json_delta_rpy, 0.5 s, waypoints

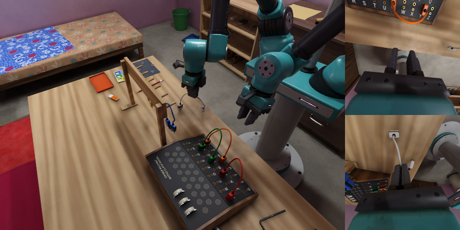R 581 -171 123, 3 1 -100, -96 -27 -3, 3. L 558 79 159, 30 -4 -95, -13 -99 0, 24. Camera 1038 347 689, -39 -59 -71, -80 60 -5

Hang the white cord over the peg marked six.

{"right": {"position": {"x": 52.5, "y": -164.8, "z": 92.5}, "rotation": {"roll": 2.8, "pitch": -11.0, "yaw": -18.8}, "grip": 0.00}, "left": {"position": {"x": 0.0, "y": -0.3, "z": 0.1}}}
